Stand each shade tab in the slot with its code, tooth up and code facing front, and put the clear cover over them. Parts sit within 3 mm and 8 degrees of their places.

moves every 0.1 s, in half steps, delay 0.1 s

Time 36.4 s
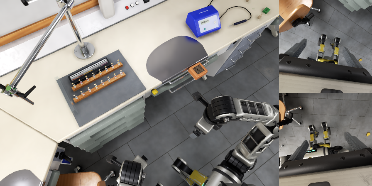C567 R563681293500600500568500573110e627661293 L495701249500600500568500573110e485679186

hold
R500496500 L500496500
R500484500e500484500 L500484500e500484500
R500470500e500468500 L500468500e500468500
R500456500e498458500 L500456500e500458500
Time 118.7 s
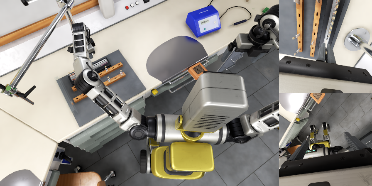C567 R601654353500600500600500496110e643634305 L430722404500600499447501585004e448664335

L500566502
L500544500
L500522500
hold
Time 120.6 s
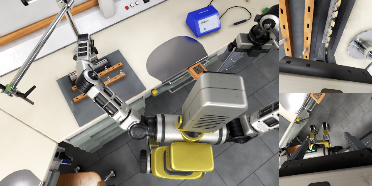C567 R601654353500600500600500496110e643634305 L430741406500600500447500585004e446671338

L500510500
L500512500
hold
hold
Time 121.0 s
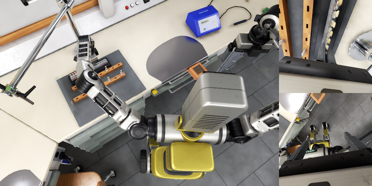C567 R601654353500600500600500496110e643634305 L430744406500600500447500585004e446672338

hold
L500500500500500500516
hold
hold
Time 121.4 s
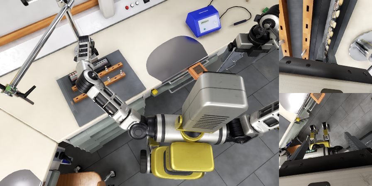C567 R601654353500600500600500496110e643634305 L430744406500600500447500585020e446672338

hold
L500492500
L500468500
L502440500
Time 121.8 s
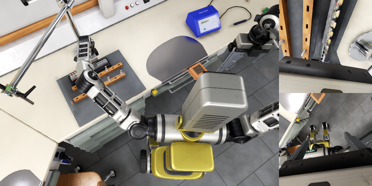C567 R601654353500600500600500496110e643634305 L430743406500600500447500585020e446671338

L506412495
L518406482
L542432456
L564468432e475466420
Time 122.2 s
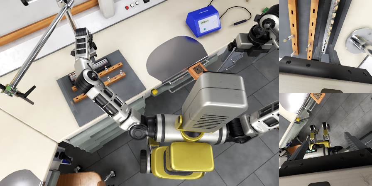C567 R601654353500600500600500496110e643634305 L431727404500600500447500585020e447665334

L577494421
L579508421
L574528425
L561544438
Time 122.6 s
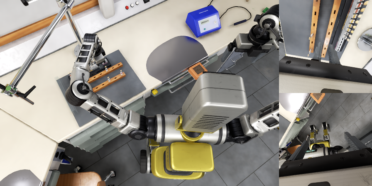C567 R601654353500600500600500496110e643634305 L446724389499600500447499585020e442659317

L537550463
L515540487
L504522498
hold
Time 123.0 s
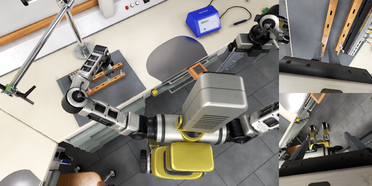C567 R601654353500600500600500496110e643634305 L455732380499600500447500585020e439660312

hold
hold
L500532500
L500562500
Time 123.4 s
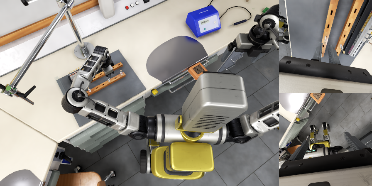C567 R601654353500600500600500496110e643634305 L455734380500600500447500585020e439661312

L500570500
L500556500
L500534500
L500514500
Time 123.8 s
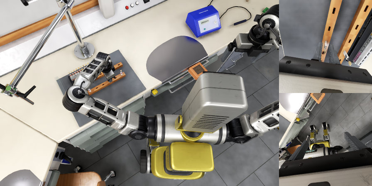C567 R601654353500600500600500496110e643634305 L455747380500600499447500585020e438664316

hold
hold
L500498500500502500480
hold
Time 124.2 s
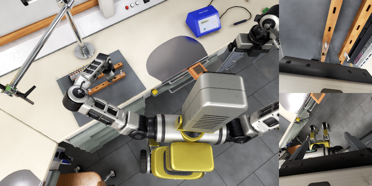C567 R601654353500600500600500496110e643634305 L455748380500600500447500585020e438665316

hold
hold
L500496500
L500478500
L500456502
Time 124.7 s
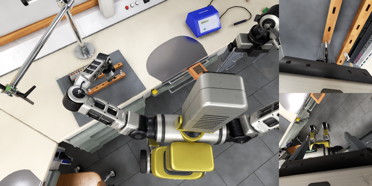C567 R601654353500600500600500496110e643634305 L455748380500600500448500585004e438665316

L497430506
L487420515
L468442541
L448474567
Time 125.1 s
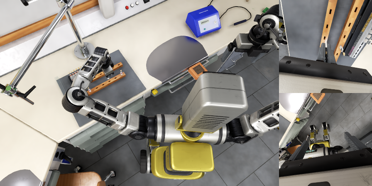C567 R601654353500600500600500496110e643634305 L454734382500600500448500585004e439661313

L437496580
L435502582
L437510578
L444516571
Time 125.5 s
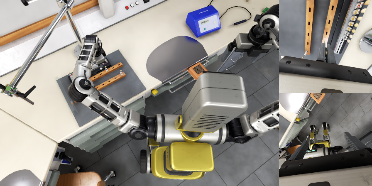C567 R601654353500600500600500496110e643634305 L442731397500600499448501585004e444663327

L462524548
L480526524
L491518509
hold
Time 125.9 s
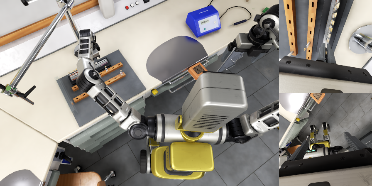C567 R601654353500600500600500496110e643634305 L433735408500600499448501585004e448669338

hold
L500500500500498500500
hold
hold
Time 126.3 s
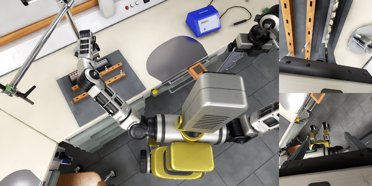C567 R601654353500600500600500496110e643634305 L433736408500600500447500585004e448670339

hold
L500504500
L500506500
L500510500
L500512500
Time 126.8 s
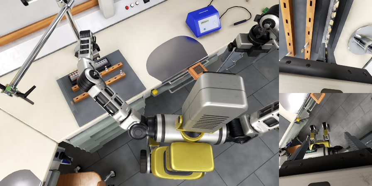C567 R601654353500600500600500496110e643634305 L433737408500600500447500585004e448670339

L500512498
L500512498
L500516500
L500514500
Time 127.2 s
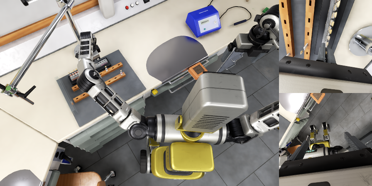C567 R601654353500600500600500496110e643634305 L433740408500600500447500585004e447670339

L500510500
L500512500
L500512500
L500512500
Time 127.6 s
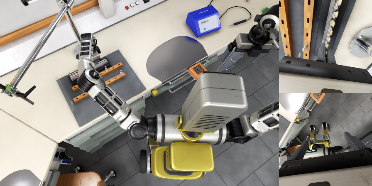C567 R601654353500600500600500496110e643634305 L433742408500600500447500585004e447671339

L500510500
L500508500
hold
hold
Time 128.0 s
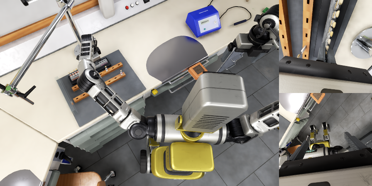C567 R601654353500600500600500496110e643634305 L433744408500600500447500585004e447672339

L500502500500500500516
hold
hold
hold
L500492500
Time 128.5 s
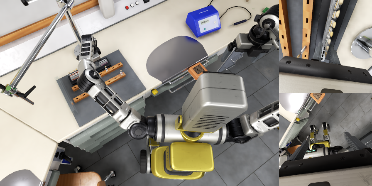C567 R601654353500600500600500496110e643634305 L433744408500600500447500585020e447672339

L500472500
L500446500
L504418498
L517410492
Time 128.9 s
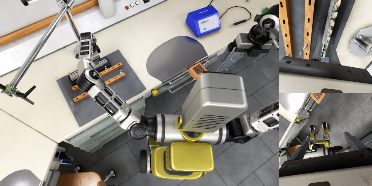C567 R601654353500600500600500496110e643634305 L433738408500600500447500585020e448670339

L546432478
L569470464
L571512459
L559540466
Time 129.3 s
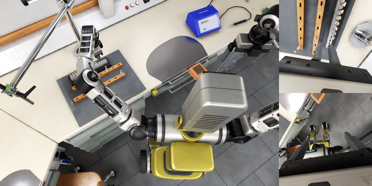C567 R601654353500600500600500496110e643634305 L442725404500600500447500585020e448662332

L535546483
L514536495
L502520498
hold
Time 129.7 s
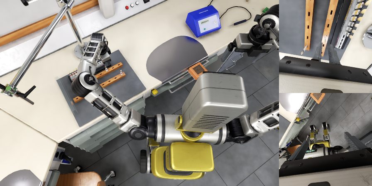C567 R601654353500600500600500496110e643634305 L450733399499600500447500585020e447661329

hold
hold
L500532500
L500562500
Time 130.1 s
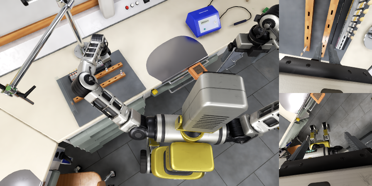C567 R601654353500600500600500496110e643634305 L450734399500600500447500585020e446661329

L498570500500502500500
L498554502
L500532500
L502514500
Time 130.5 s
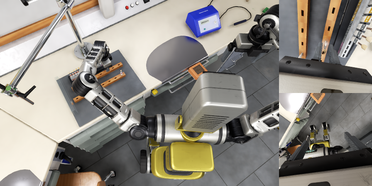C567 R601654353500600500600500496110e643634305 L450747399500600500448500585020e445665332

L500504500
hold
L500500500500500500480
hold
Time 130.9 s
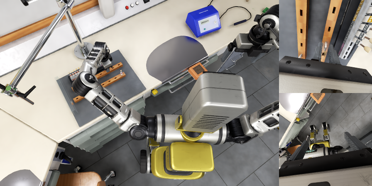C567 R601654353500600500600500496110e643634305 L450748399500600500448500585020e445666332

hold
hold
L500496500
L500482500
L500462500
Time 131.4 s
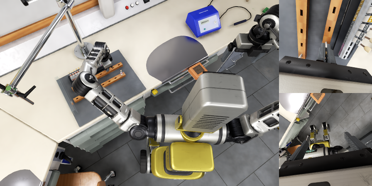C567 R601654353500600500600500496110e643634305 L450748399500600500448500586004e445666332

L500438500
L496424504500498500500
L472438525
L448464543
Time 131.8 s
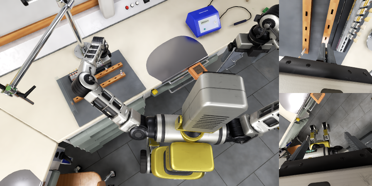C567 R601654353500600500600500496110e643634305 L449736399500600500448500585004e446662330

L438496550
L446514545
L466524527
L485526511
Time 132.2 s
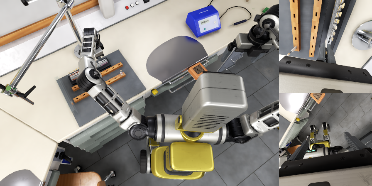C567 R601654353500600500600500496110e643634305 L438733409500600499447501585004e450667339

L496516504
hold
L500500500
hold
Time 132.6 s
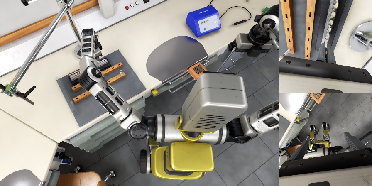C567 R601654353500600500600500496110e643634305 L436736410500600500447500585004e450669341

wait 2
L500502500
L500504500
L500508500
L500512498
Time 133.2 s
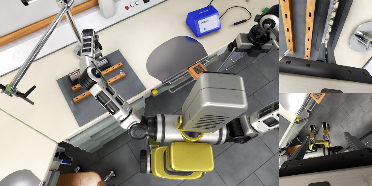C567 R601654353500600500600500496110e643634305 L436737410500600500447500585004e450669340

L500512498
L500512500
L500512500
L500512500
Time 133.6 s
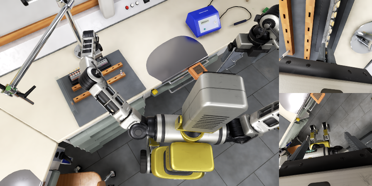C567 R601654353500600500600500496110e643634305 L436739410500600500447500585004e449670341

L500512500
L500512500
L500512500
L500510500
